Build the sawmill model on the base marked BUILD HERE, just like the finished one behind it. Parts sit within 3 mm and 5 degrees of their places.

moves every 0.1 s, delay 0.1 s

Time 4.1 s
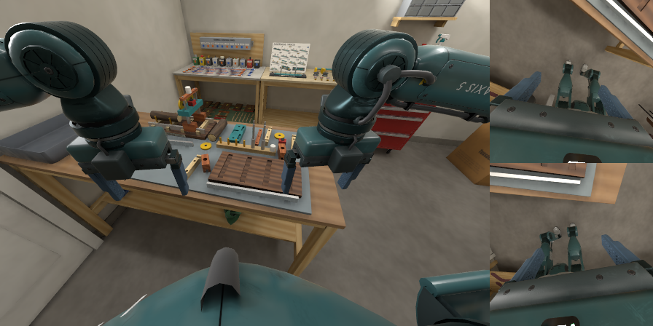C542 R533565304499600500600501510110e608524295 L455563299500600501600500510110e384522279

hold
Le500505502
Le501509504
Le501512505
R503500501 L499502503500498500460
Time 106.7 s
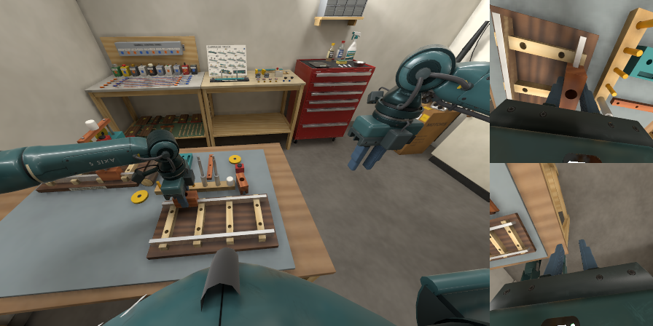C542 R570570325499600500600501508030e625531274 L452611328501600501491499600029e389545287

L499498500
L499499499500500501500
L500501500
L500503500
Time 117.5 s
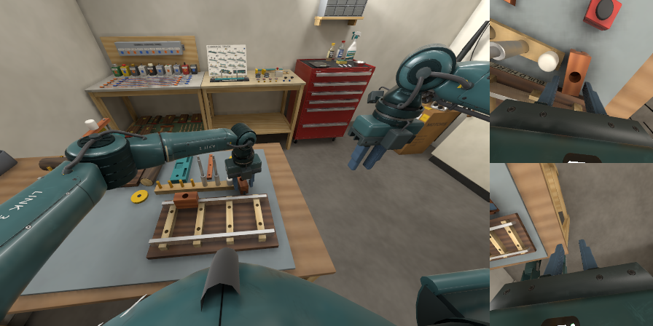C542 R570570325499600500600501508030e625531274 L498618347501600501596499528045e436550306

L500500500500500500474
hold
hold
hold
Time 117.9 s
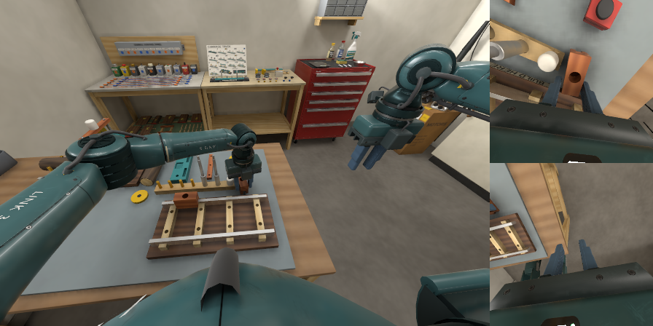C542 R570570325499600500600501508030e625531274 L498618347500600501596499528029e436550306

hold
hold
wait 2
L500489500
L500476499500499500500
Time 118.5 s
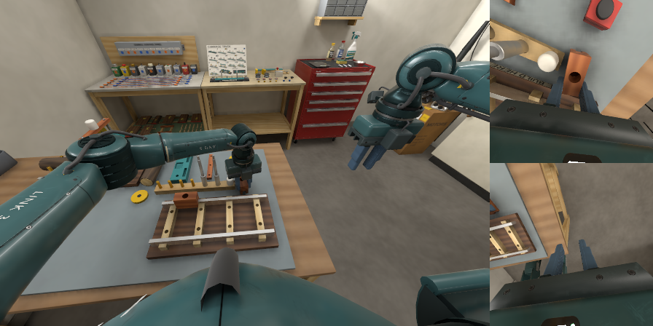C542 R570570325499600500600501508030e625531274 L498616347501600501596499528029e436549306

L498463497501495500500
L494457492501489500500
L484461478500480499500
L474473465500473498500
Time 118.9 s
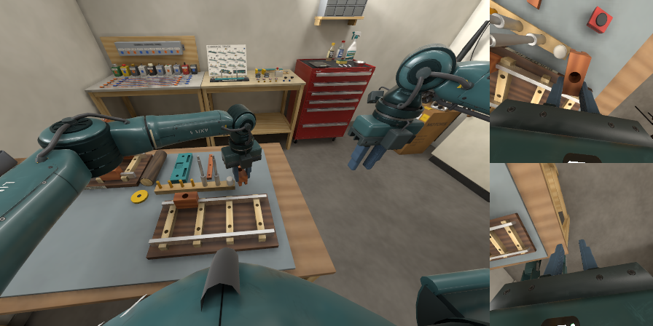C542 R570570325499600500600501508030e624531274 L495599342501600502590498544029e428540306

L469485458500469498500
L468494456500467498500
L469498456501467499500e459494483
L469499457501467499500e462495481
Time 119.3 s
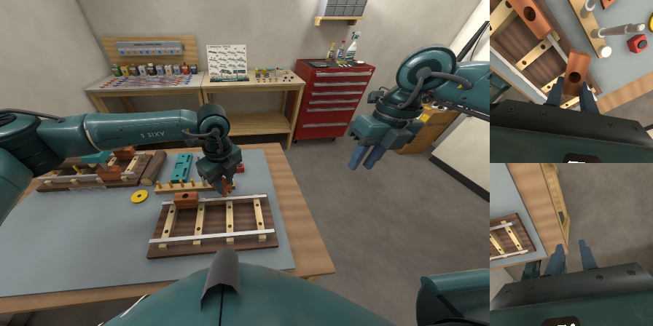C542 R570571325499600500600501508030e625531274 L481596324503600505559494580029e408537299

L468500457501467499500e464497479
L468501457500468499500e465500477
L470502459501471500500e470500478
L474505463501476500500e474500479
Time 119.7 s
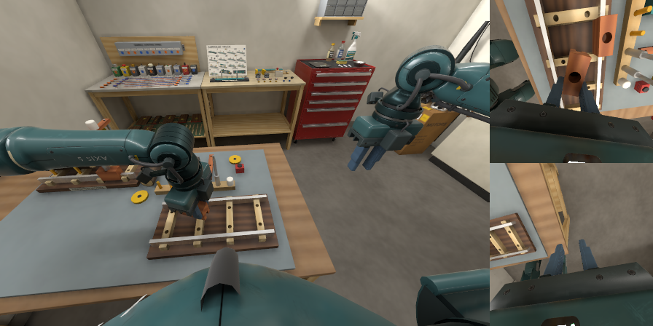C542 R570571325499600500600501508030e625531274 L466596303501600509511491599029e392536290

L481512473500481500500
L488518484500486500500
L494517492500492500500
L498512497
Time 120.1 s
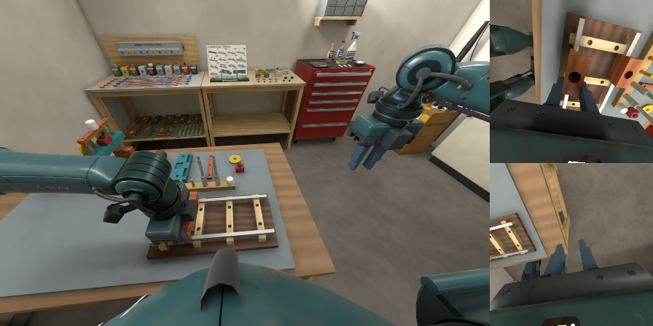C542 R570570325499600500600501508030e625531274 L461602297500600509493491599029e387539285

L500506500
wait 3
L500500500
hold
hold
L499504501500499500500
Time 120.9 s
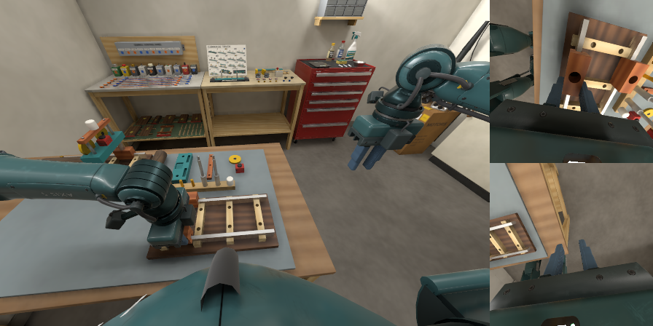C542 R570570325499600500600501508030e625531274 L461603297500600509494491599029e387540285

L498507502500497500500
L499507502
L500505501
L500502501
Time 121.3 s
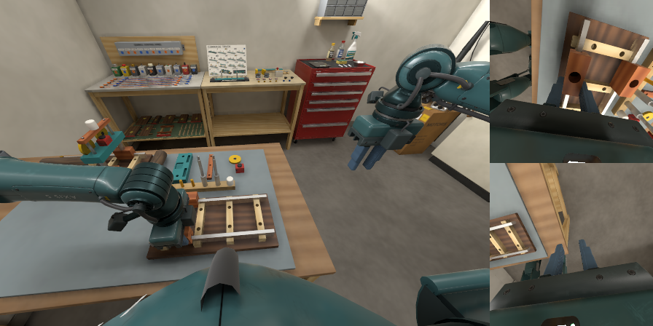C542 R570570325499600500600501508030e625531274 L461606298500600509491491599029e387542285

L500502502
L499502503
L499502503499500499500
L499504503496500498500
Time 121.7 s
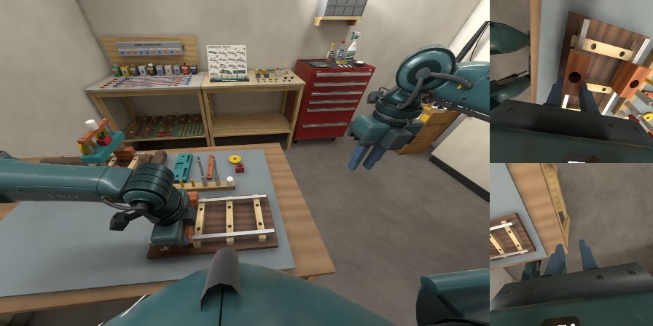C542 R570570325499600501600501508030e625531274 L461606299500600509491491599029e386542285

L500504502494500498500
L500504501496500499500
L500504500497500499500
L498503500
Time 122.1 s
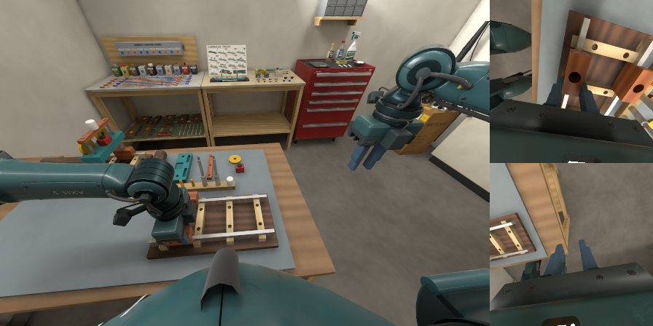C542 R570570325499600500600501508030e625531274 L461608299502600502491499600029e386543284

L497502499
L499503499500500502500
L501504500500500503500
L501505501
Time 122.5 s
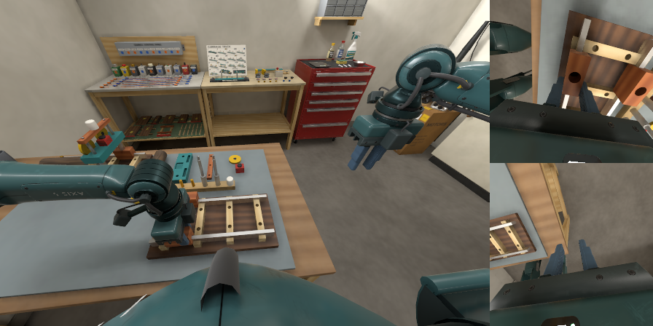C542 R570570325499600500600501508030e625531274 L460609299501600501491500600029e387544285

L500504500
hold
L500501500
hold
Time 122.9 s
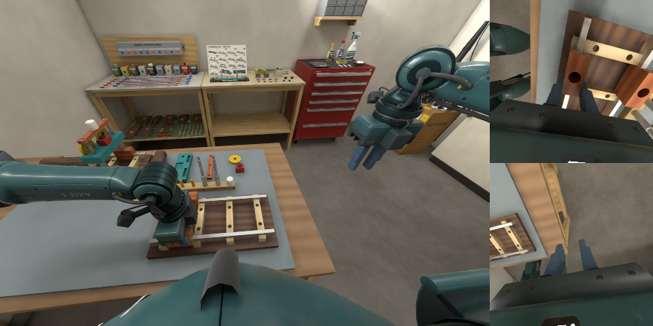C542 R570570325499600500600501508030e625531274 L460610299501600501491499600029e387544285

hold
L500501500500500500510
hold
hold
hold
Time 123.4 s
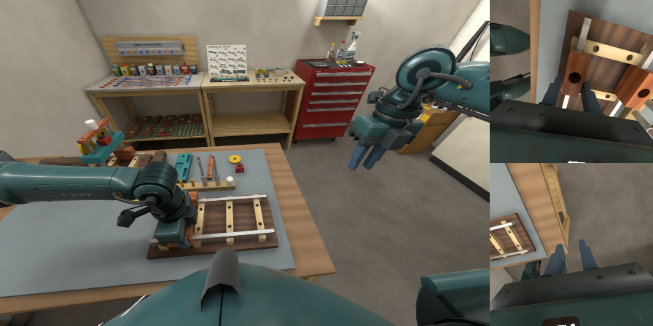C542 R570570325499600500600501508030e625531274 L460610299500600501491499600039e387544285

L500495500
L500487500
L500480501
L500477501
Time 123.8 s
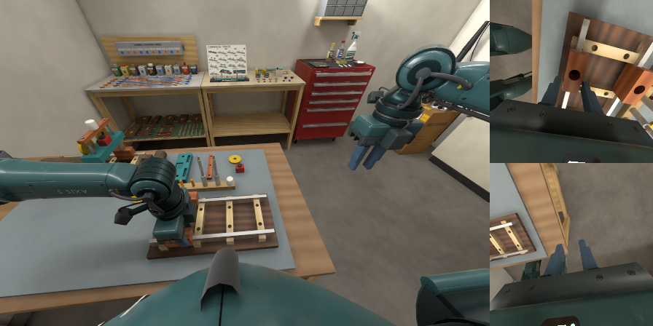C542 R570570325499600500600501508030e625531274 L460604299501600501491499600039e387542285

L500474508
L500471520
L500470534500500500487e508481506
L501471545
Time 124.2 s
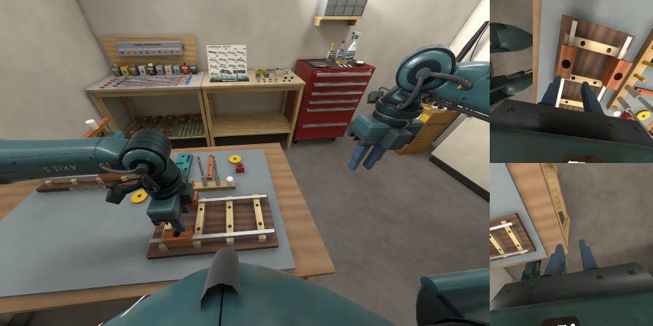C542 R570570325499600500600501508030e625531274 L460593307501600501491499600037e388535286

L501473550
L501474551
L501474551
L501475550
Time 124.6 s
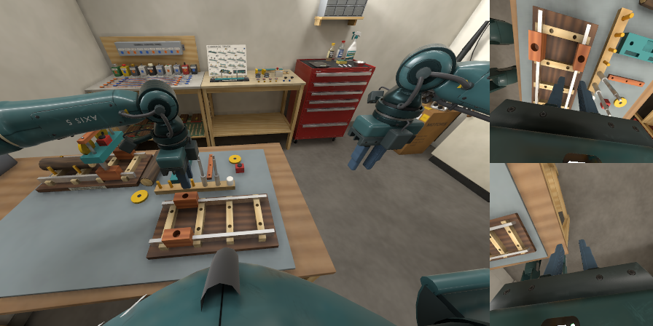C542 R570570325499600500600501508030e625531274 L461581329501600500491500600026e396530292

L500477548
L500483543
L500494534
L500508522
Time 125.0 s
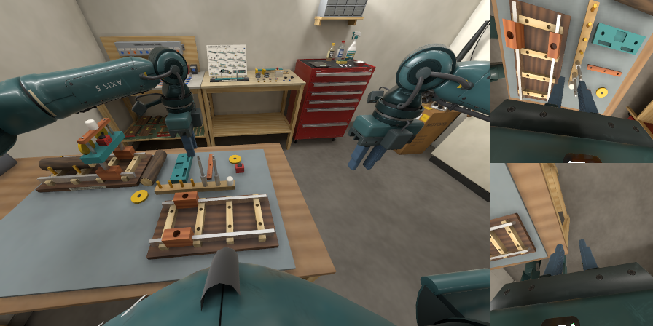C542 R570570325499600500600501508030e625531274 L461574349501600500491500600026e405528297

L500515511
L500514504
L500509501
hold
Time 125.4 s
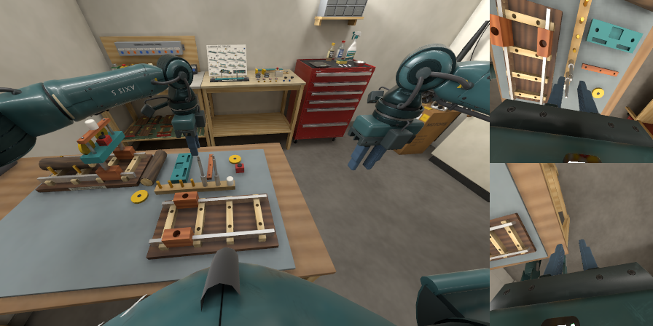C542 R570570325499600500600501508030e625531274 L461579351501600501491499600026e407530298

hold
hold
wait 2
L501509500500500501500
L501519500
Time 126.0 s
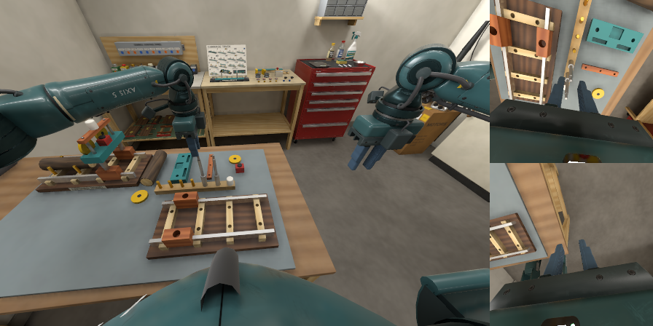C542 R570570325499600500600501508030e625531274 L461580351500600501491499600026e407531299

L501526499
L501527500
L500526500
L500522500
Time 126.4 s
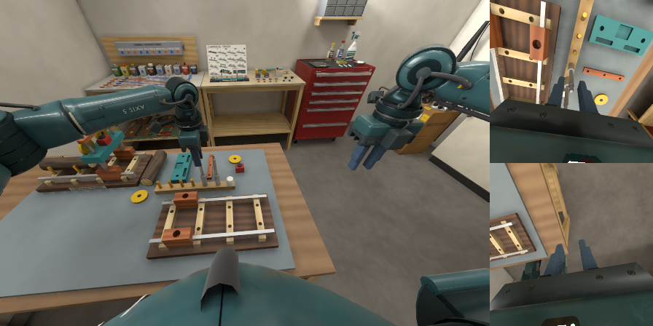C542 R570570325499600500600501508030e625531274 L462592351500600501491499600026e407536299

L500516500
L500511500
L500506500
hold
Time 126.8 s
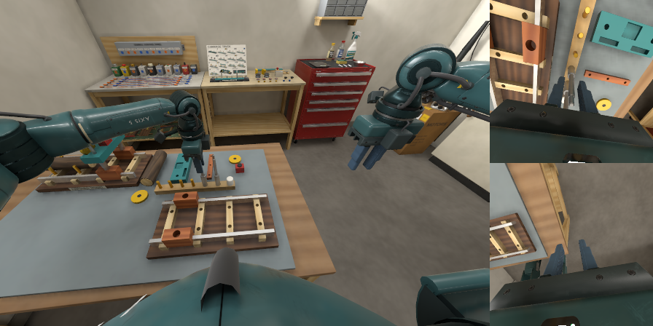C542 R570570325499600500600501508030e625531274 L462597351500600501491499600026e407539299

hold
L500499500500500500474
hold
hold
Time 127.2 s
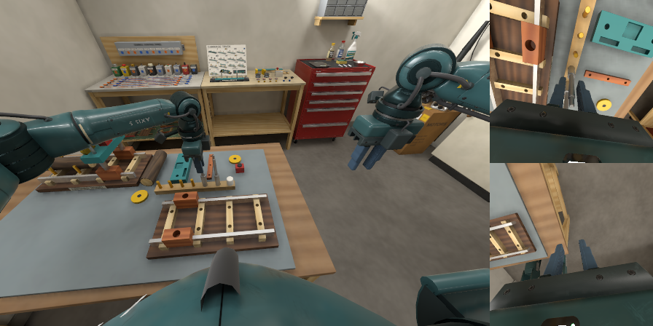C542 R570570325499600500600501508030e625531274 L462597351500600501491499600013e407539299

hold
hold
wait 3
L500491500e500493500
L500480500e499487499
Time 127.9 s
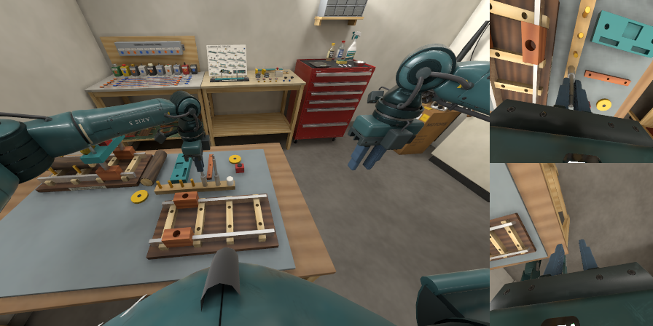C542 R570570325499600500600501508030e625530274 L462597351500600501491499600009e407538299

L499473498
L497471493
L492467481
L488465469
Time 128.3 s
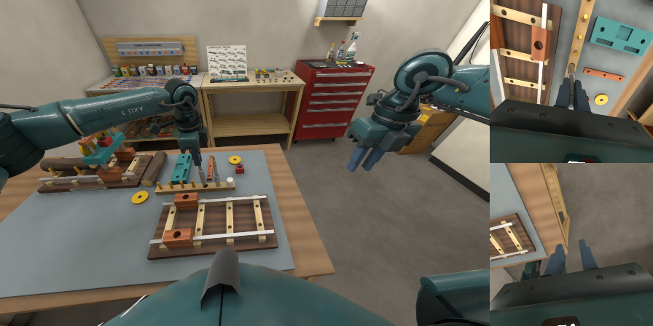C542 R570572325499600500600501508030e625531274 L460584347500600501491499600009e403532297

L485468462499500501500
L485474461
L487489467
L490503476
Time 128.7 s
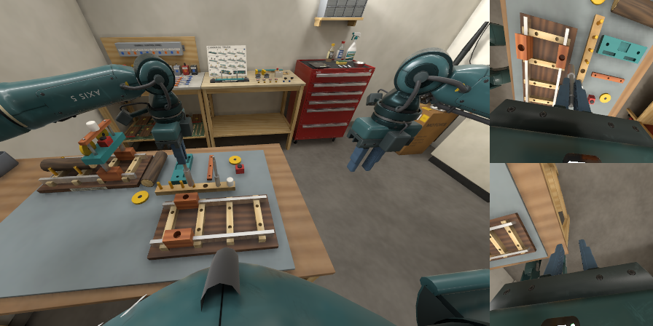C542 R570571325499600500600501508030e625531274 L454574333499600501491499600009e393528289

L495510487
L499511496
hold
L500502500
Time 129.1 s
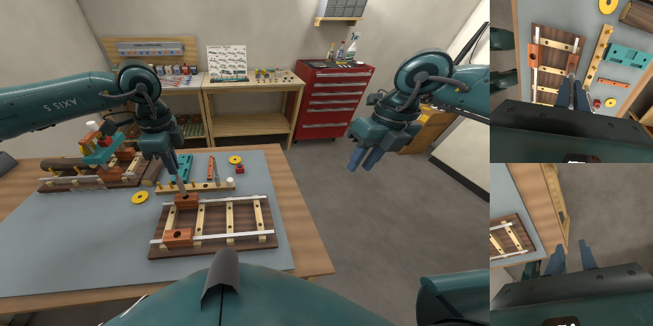C542 R570571325499600500600501508030e625531274 L453578328499600500491500600009e390530287

hold
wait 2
L500503501500501499500
L499506501501501499500
L499506500501500499500
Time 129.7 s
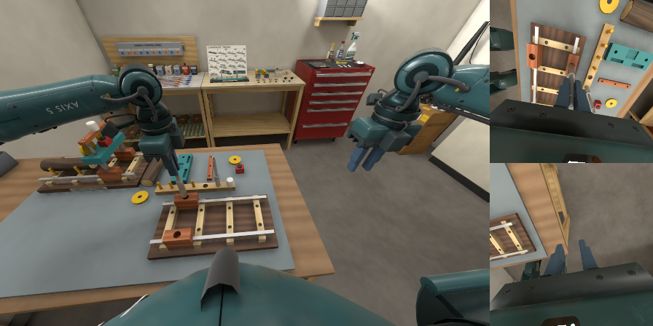C542 R570571325499600500600501508030e625531274 L452579328500600500492500600009e390531287

L500505500
L500504500
L500503500
hold
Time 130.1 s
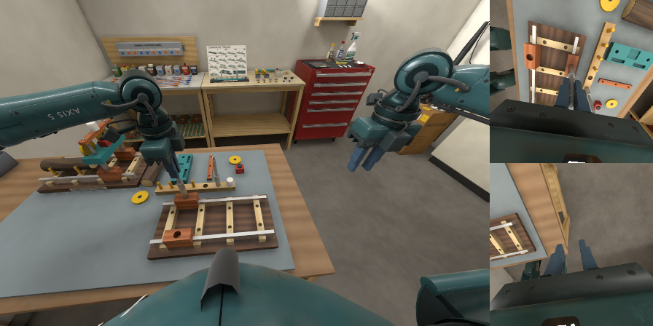C542 R570571325499600500600501508030e625531274 L452581328500600501492499600009e389532287

hold
hold
L500507500
L500514500
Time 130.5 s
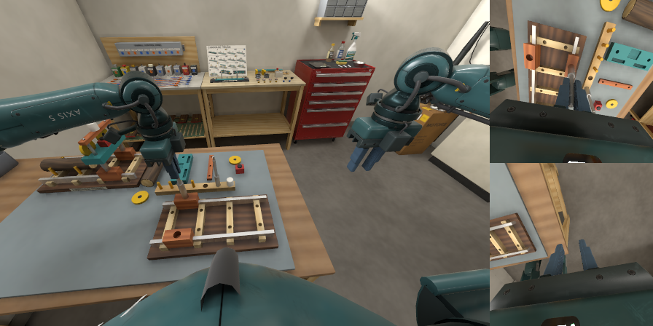C542 R570571325499600500600501508030e625531274 L452583328500600501492499600009e389532287

L499513500
L499509500500500500510
hold
L500501500
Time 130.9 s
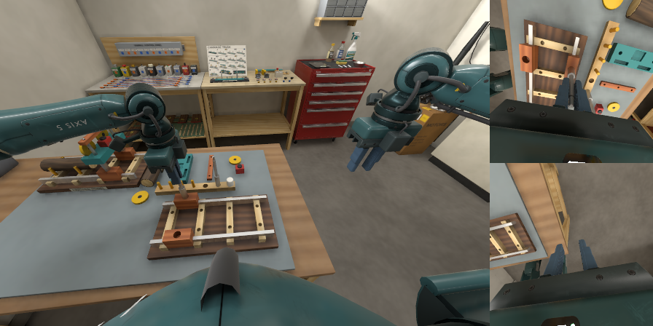C542 R570571325499600500600501508030e625531274 L452586328500600501492499600019e389534287

hold
hold
hold
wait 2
L500490500e500493499
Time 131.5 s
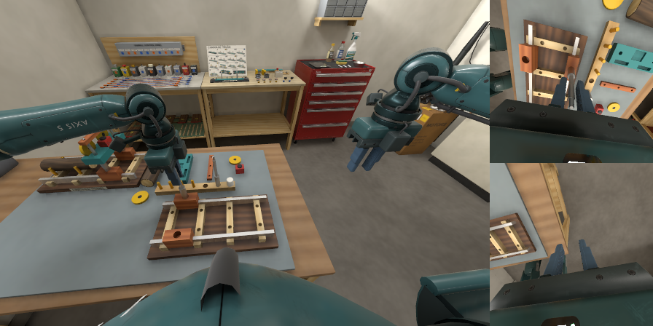C542 R570571325499600500600501508030e625531274 L452586328500600501492499600019e389534287

L500480500e500487498
L500474499
L501471501
L506466507
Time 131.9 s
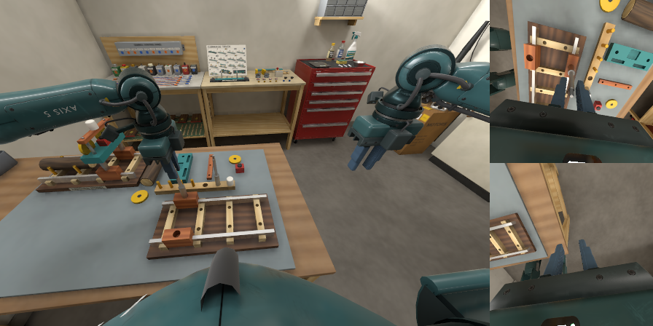C542 R570570325499600500600501508030e625531274 L452575328500600501492499600019e390528286

L513464515
L526481529
L536502541500499500507
L538514542
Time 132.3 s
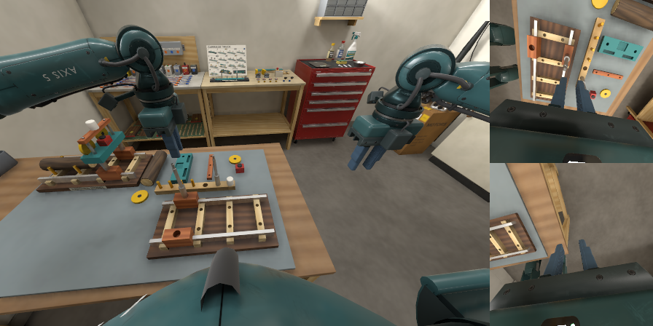C542 R570570325499600501600501508030e625531274 L460565337500600501492499600019e403524295

L532518536
L522522525
L512526515
L505522507
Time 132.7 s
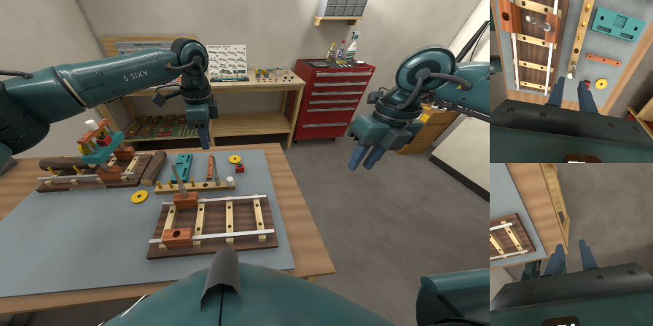C542 R570570325499600500600501508030e624531274 L472574351500600500491500600026e416528302

L501515502
L501507500
L500503500
hold
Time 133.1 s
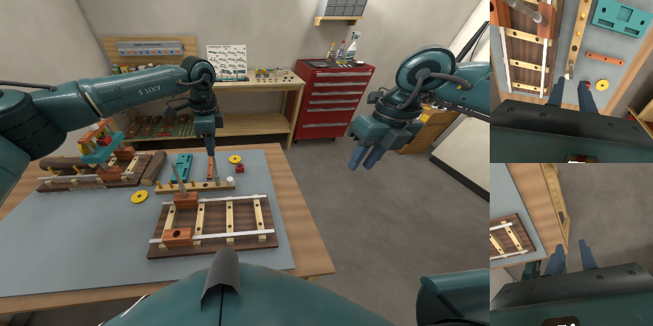C542 R570570325499600500600501508030e625531274 L473579352500600501491499600026e416530302

hold
hold
L501509500500499500500
L501519500499499500500
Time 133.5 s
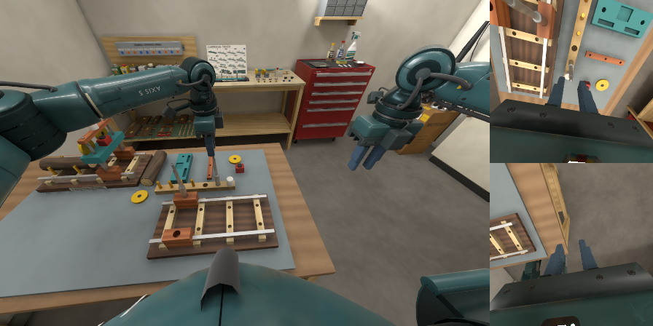C542 R570570325499600500600501508030e625531274 L473581352500600501490499600026e416530302

L501525500
L501526501
L500525500
L500523500
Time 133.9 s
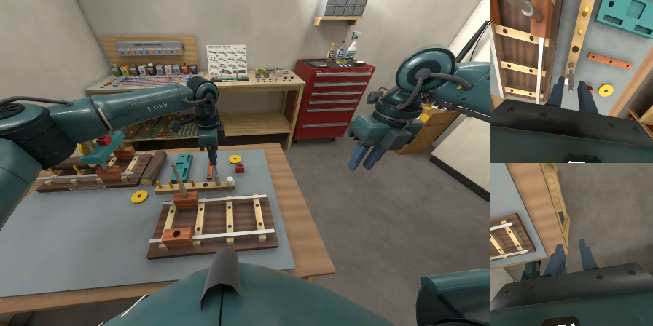C542 R570570325499600500600501508030e625531274 L474592352500600500490500600026e416536303

L500517500
L500511500
L500505500
hold
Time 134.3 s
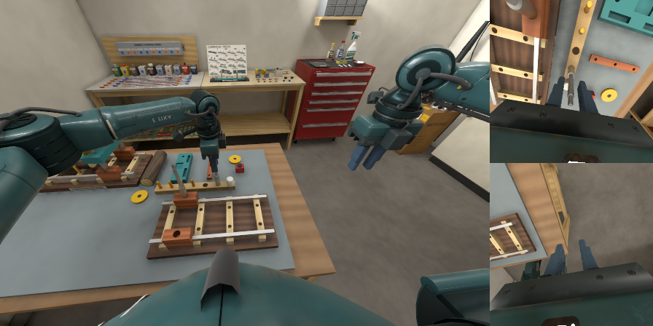C542 R570570325499600500600501508030e625531274 L474597352500600500490500600026e416539303

hold
L500500500500500500474
hold
hold
hold
